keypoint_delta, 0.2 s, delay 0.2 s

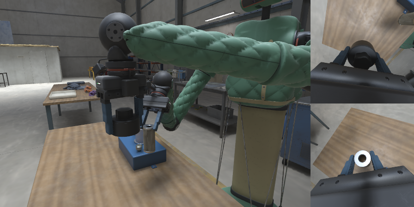R -28 234 629, -29 73 -62, -91 0 42, 45. L -78 149 416, 0 100 0, 77 0 64, 71. Camera 476, 0 23 97, 100 2 0

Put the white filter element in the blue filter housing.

R486461585480499504501499502 L500500500492500495507500507
